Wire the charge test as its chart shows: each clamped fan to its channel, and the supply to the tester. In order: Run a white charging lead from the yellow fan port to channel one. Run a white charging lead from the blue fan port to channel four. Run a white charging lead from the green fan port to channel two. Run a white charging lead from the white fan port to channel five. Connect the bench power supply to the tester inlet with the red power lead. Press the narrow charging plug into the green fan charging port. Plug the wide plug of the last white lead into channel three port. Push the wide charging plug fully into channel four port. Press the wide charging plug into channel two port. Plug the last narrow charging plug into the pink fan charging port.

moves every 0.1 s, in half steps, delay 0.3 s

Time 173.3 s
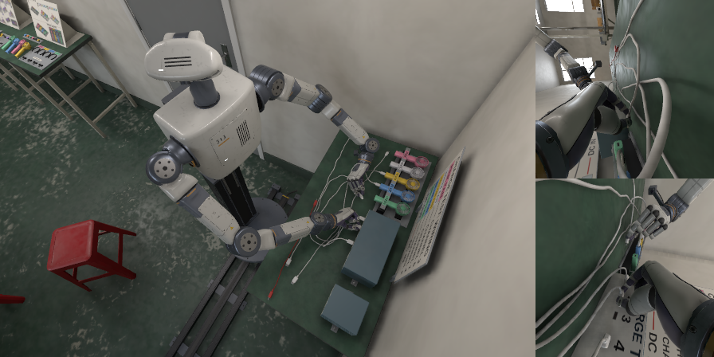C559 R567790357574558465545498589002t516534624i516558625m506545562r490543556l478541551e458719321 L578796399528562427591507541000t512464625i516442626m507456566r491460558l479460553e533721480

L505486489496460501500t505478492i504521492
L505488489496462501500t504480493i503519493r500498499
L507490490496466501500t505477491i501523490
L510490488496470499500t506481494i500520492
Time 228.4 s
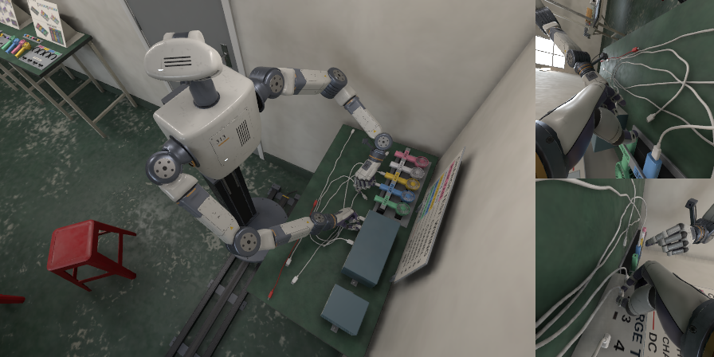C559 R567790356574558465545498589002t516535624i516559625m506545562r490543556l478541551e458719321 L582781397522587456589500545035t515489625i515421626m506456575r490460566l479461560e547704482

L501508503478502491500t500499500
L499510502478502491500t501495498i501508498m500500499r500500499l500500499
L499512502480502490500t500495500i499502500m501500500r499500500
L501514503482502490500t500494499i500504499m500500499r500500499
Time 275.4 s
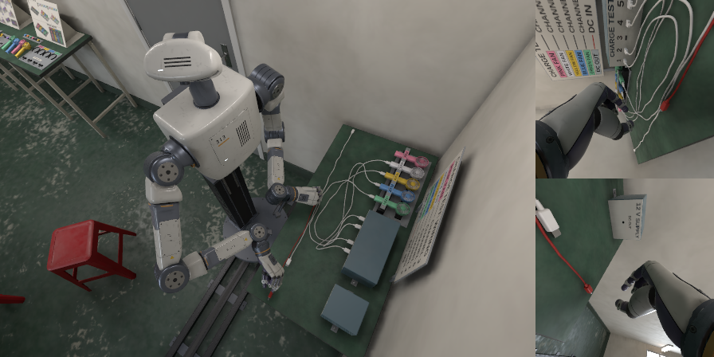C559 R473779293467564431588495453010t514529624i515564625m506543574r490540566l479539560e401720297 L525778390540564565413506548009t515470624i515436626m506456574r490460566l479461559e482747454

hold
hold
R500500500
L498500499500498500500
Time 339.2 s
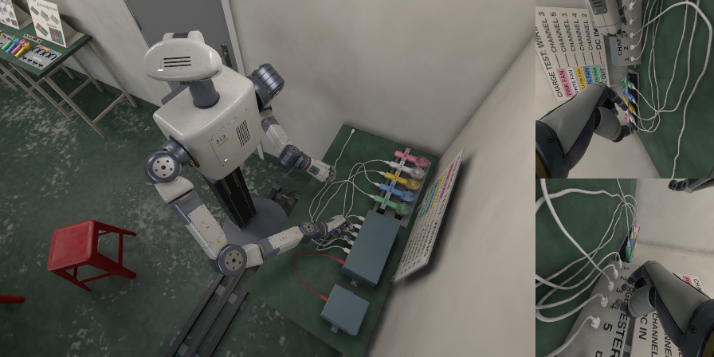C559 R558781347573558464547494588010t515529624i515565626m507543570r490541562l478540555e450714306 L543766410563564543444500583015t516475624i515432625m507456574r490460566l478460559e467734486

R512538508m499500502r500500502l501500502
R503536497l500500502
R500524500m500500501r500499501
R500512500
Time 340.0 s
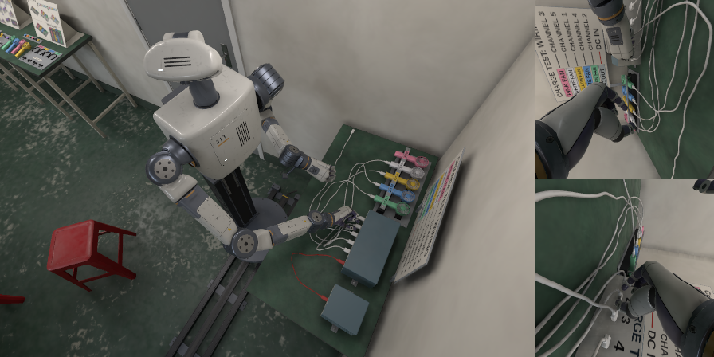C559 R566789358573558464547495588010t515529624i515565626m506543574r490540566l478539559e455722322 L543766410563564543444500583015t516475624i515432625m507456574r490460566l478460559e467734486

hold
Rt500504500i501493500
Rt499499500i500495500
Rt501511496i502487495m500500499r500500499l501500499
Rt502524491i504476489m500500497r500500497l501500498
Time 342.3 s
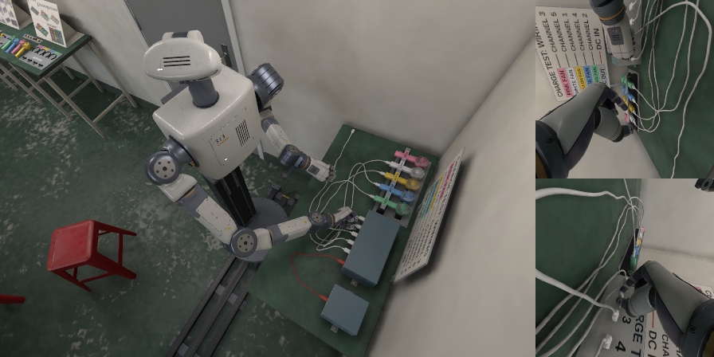C559 R566790358574558465547495588003t516534624i516558625m506545563r490542556l478542551e455722322 L543766411563564543444500583015t516475624i515432625m507456574r490460566l478460559e467734486

hold
hold
R507500492t501519493i503480492
R500500500500500500500t499500500i500499500
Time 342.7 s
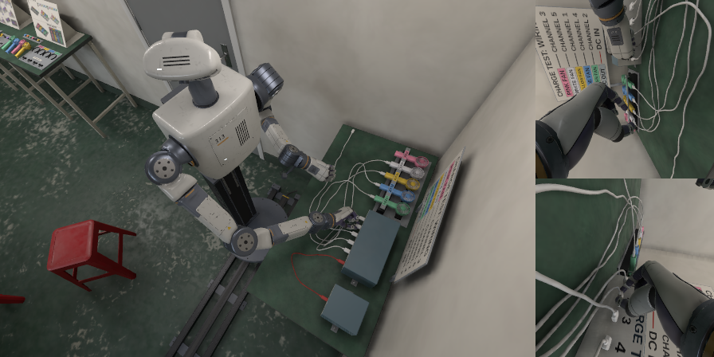C559 R567790358574558465546495588002t518534623i516558625m506545563r490542556l478542551e456722323 L543766411563564543444500583015t516475624i515432625m507456574r490460566l478460559e467734486

R499500502t500498500i500502500e507492492
Rt500496500i500504500e506492494
hold
R499498502
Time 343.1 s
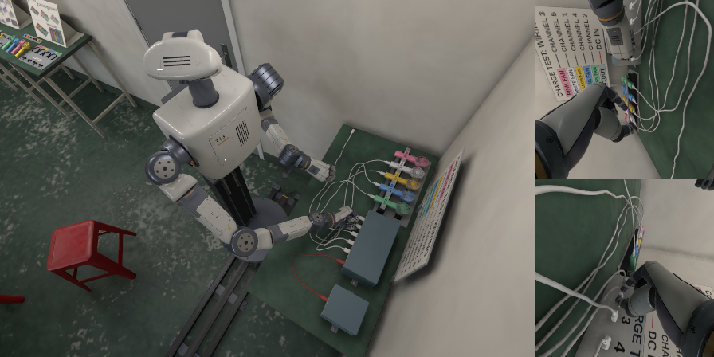C559 R566789358574558465547495588004t517533624i516559626m506545563r490542556l478542551e456722322 L543766411563564543444500583015t516475624i515432625m507456574r490460566l478460559e467734486

R499488504i499502500m500499503r500499502l500499502
R494476505t499500500m500500504r500499504l500499503
R482462509t498500501m500498505l501497504
R468452515m500499507r500499506l501498505
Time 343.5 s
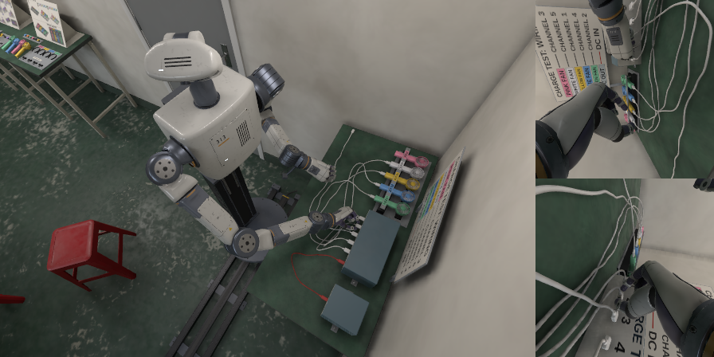C559 R566789358574558465547495588009t517529624i516562626m506545563r490542556l478542551e457721321 L543766410563564543444500583015t516475624i515432625m507456574r490460566l478460559e467734486

R450446524500496500500l500500503
R440444523500492500500m500501504r500499505l500500503
R456444499498482499500m500500502r500500502
R483446467499470497500m500500502r500500502l501499502
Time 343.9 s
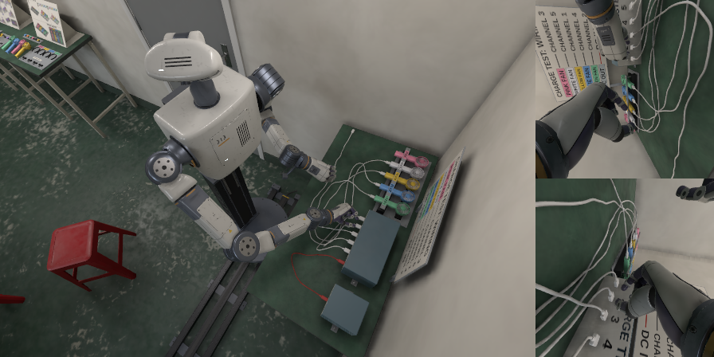C559 R562781360574558465546494588009t516529625i515564626m506543570r490540562l479539556e457712311 L543766410563564543444500583015t516475624i515432625m507456574r490460566l478460559e467734486

R507450445499464497500
R518454436499462497500
R525456432499462496500l500500501
R525462434499464496500
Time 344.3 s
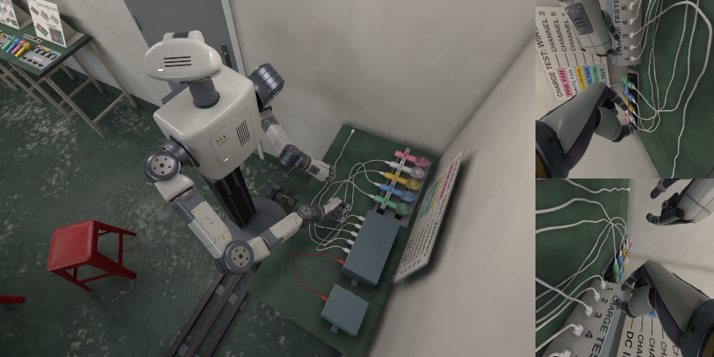C559 R555771360578557473536495593009t515529625i515564626m506543573r490540565l478539558e454705303 L543766411563564543444500583015t516475624i515432625m507456574r490460566l478460559e467734486

R524468438501468498500
R524474445501470498500
R523486453501474498500
R523498461501480498500
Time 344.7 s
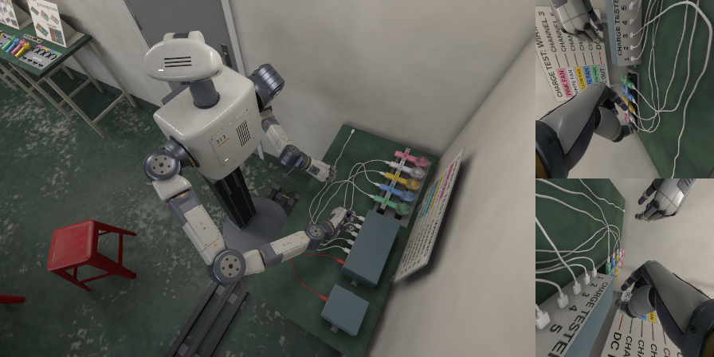C559 R560761347584554496507495600009t515529625i515564626m506543574r490540566l478539560e450700296 L543766410563564543444500583015t516475624i515432625m507456574r490460566l478460559e467734486

R519512474
R512522487500496500500
R505518497
hold
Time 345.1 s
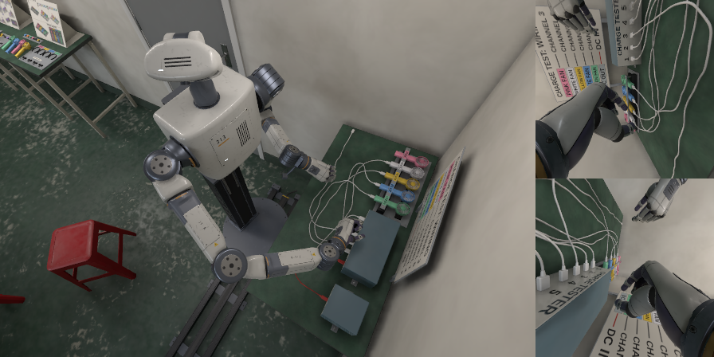C559 R564759339584553510492495600009t515529625i515564626m506543574r490540566l478539560e453700299 L543766410563564543444500583015t516475624i515432625m507456574r490460566l478460559e467734486

hold
hold
B500500502
B500501509
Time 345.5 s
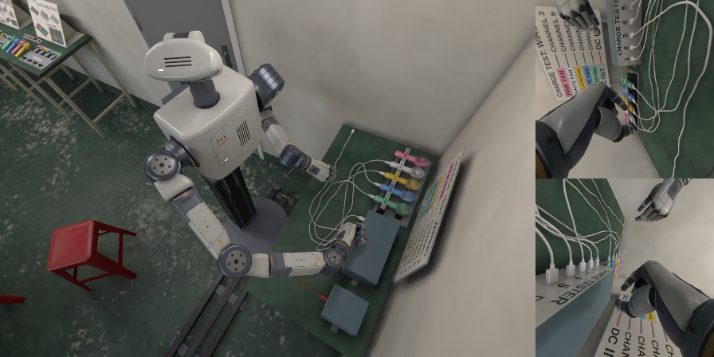C559 R565762337584553511490495599009t515529625i515564626m506543574r490540566l478539560e455702302 L543766410563564543444500583015t516475624i515432625m507456574r490460566l478460559e467734486

B500503519
B499504530
B499505539
B499507548
B499508556
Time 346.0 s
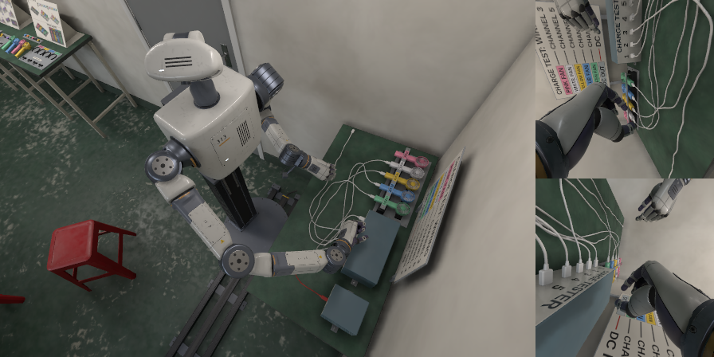C559 R568762342583553514486495599009t515529625i515564626m506543574r490540566l478539560e462702304 L543766415562564545441500581015t516475624i515432625m507456574r490460566l478460559e464734488

B499509563
B500510570
B500511574
B500512578
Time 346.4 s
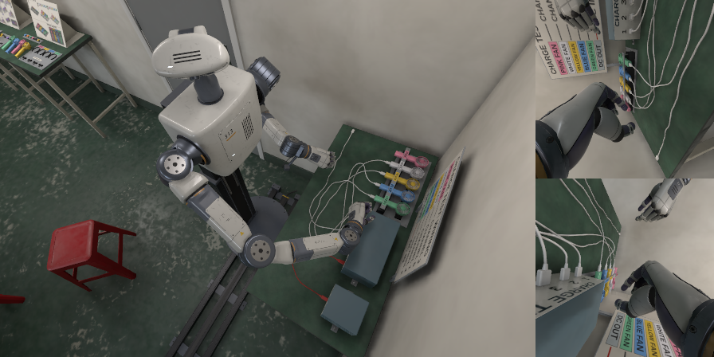C559 R577762362581553525474495596009t515529625i515564626m506543574r490540566l478539560e475702309 L544766431555564553431500573015t516475624i515432625m507456574r490460566l478460559e457734493

B502512581
B503512582
B503512581
B503512580
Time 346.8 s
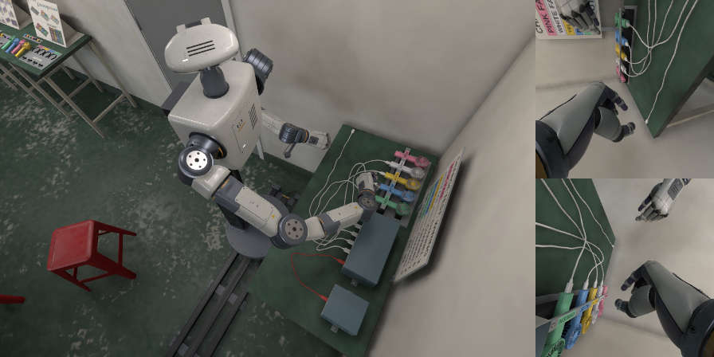C559 R589762404572553544451495587009t515529625i515564626m506543574r490540566l478539560e506702330 L539766462541565565415500553015t516475624i515432625m507456574r490460566l478460559e438734501

B504511578
B505510573
R501500498 B504509566
B504508561
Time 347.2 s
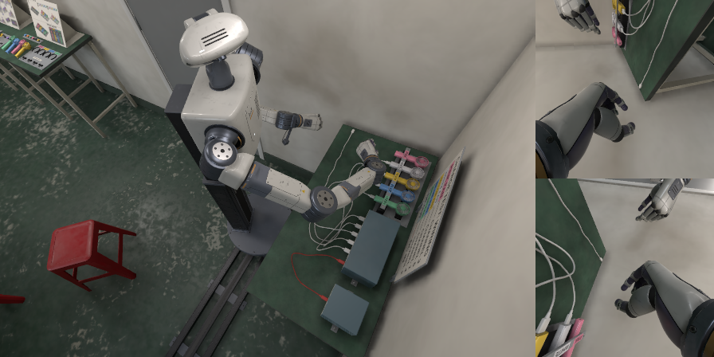C559 R592762440561553558434495575009t515529625i515564626m506543574r490540566l478539560e523702347 L531766487526565572406500534015t516475624i515432625m507456574r490460566l478460559e425734504

B504506554
B504505545
B503504536
B502503526
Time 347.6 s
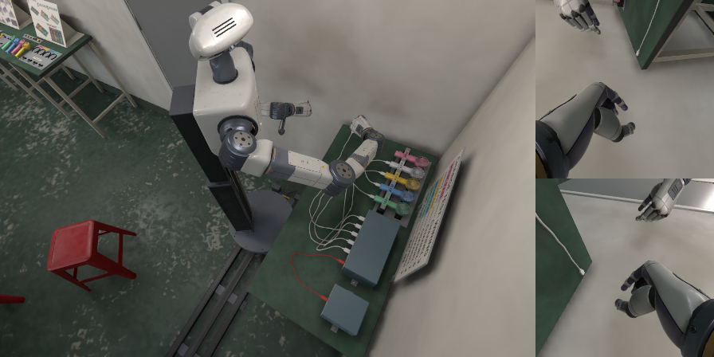C559 R587762474548554569420495560009t515529625i515564626m506543574r490540566l478539560e539702369 L518766508511565575401500515015t516475624i515432625m507456574r490460566l478460559e412734503

B502501516
hold
hold
hold
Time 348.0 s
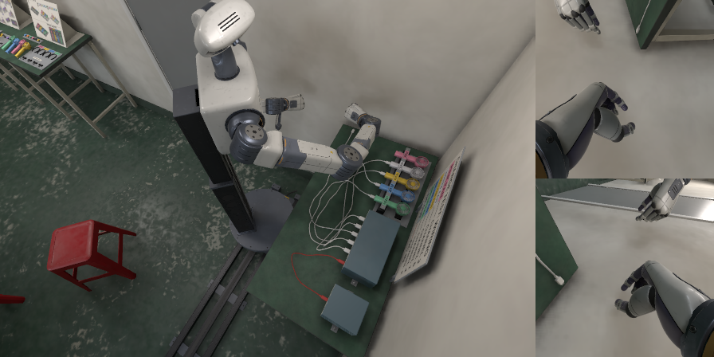C559 R582762492540554574414495551009t515529625i515564626m506543574r490540566l478539560e547702382 L510766518503565576400500504015t516475624i515432625m507456574r490460566l478460559e405734501

hold
hold
hold
hold
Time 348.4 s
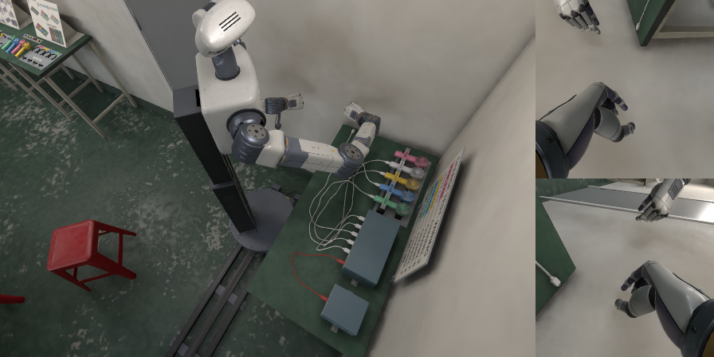C559 R582762493540553575413495550009t515529625i515564626m506543574r490540566l478539560e547702383 L509766518502564576400500502015t516475624i515432625m507456574r490460566l478460559e404734500

hold
R500504500 L500506500
R500518500e500518500 L500518500e500518500
R500536500e500536500 L500536500e500536500
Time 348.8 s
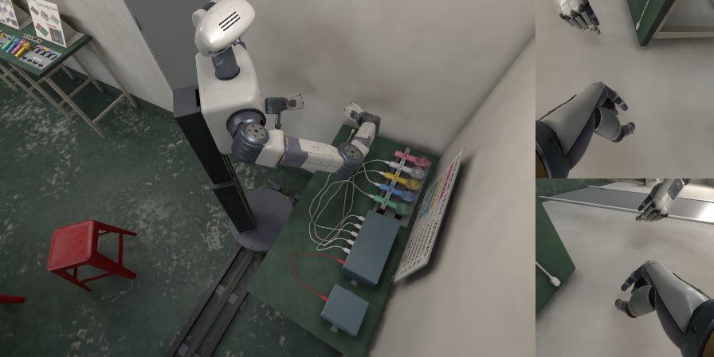C559 R582762494539553575413495550009t515529625i515564626m506543574r490540566l478539560e547702383 L509766518502564576400500502015t516475624i515432625m507456574r490460566l478460559e404734500

R500552500e499550502 L500550500e500546500
R502554501e497550503 L500552500e500544500
R500552500e497548503 L500550500e500544500
R500544500e500544500 L500544500e500544500
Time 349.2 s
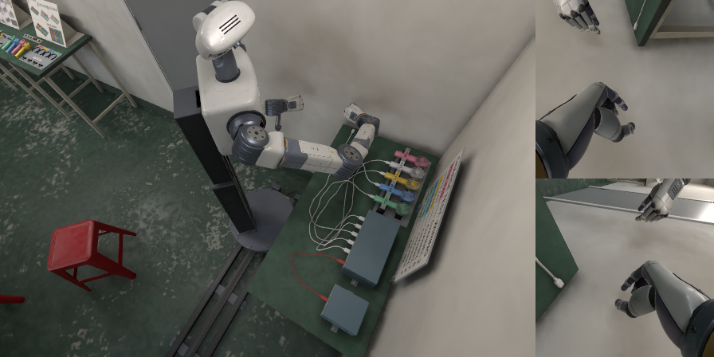C559 R582767494539553575413495550009t515529625i515564626m506543574r490540566l478539560e547708384 L509771518502564576400500502015t516475624i515432625m507456574r490460566l478460559e404739500

R500536500e503540497 L500538500e500544500
R501524498e504532493 L500526500e500540500
Re504514493
hold
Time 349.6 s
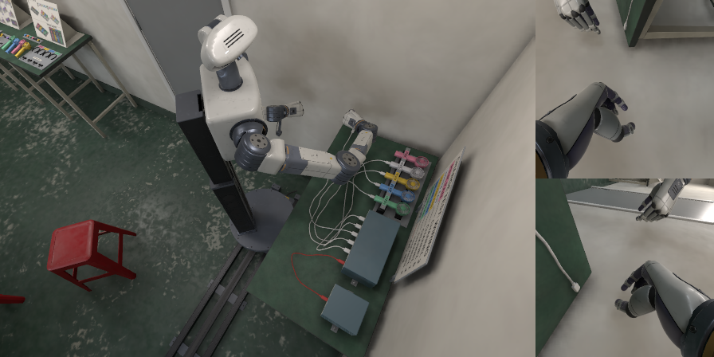C559 R582776494539553575413495550009t515529625i515564626m506543574r490540566l478539560e547716384 L509780518502564576400500502015t516475624i515432625m507456574r490460566l478460559e404746500

R499500502
hold
hold
R503512499
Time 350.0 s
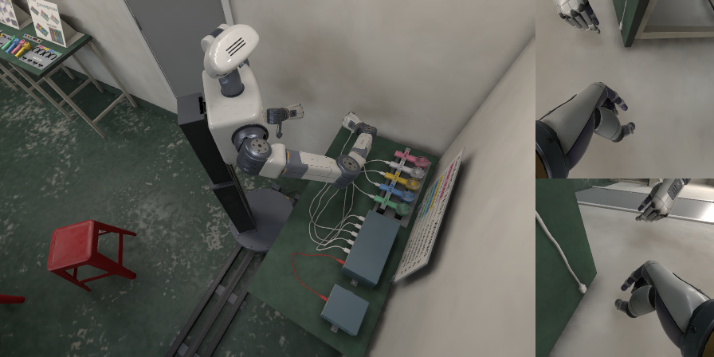C559 R582779493540553575413495550009t515529625i515564626m506543574r490540566l478539560e547720383 L509783518502564576400500502015t516475624i515432625m507456574r490460566l478460559e404751500

R503526497
R504542495500502500500
R504554495
R504560495
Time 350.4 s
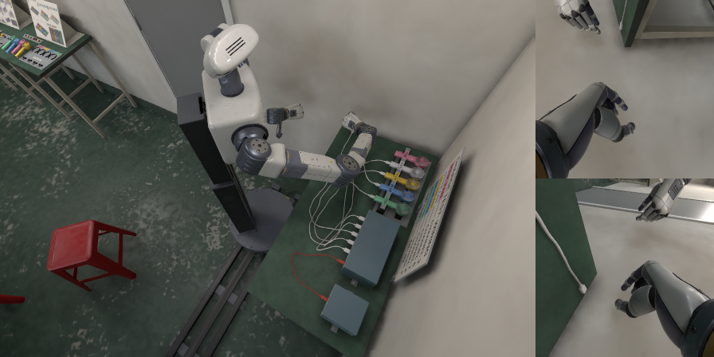C559 R582780493539553575413495550009t515529625i515564626m506543574r490540566l478539560e547721384 L509783518502564576400500502015t516475624i515432625m507456574r490460566l478460559e404751500

R503562497
R503554499501502498500
R500544500
R500530500
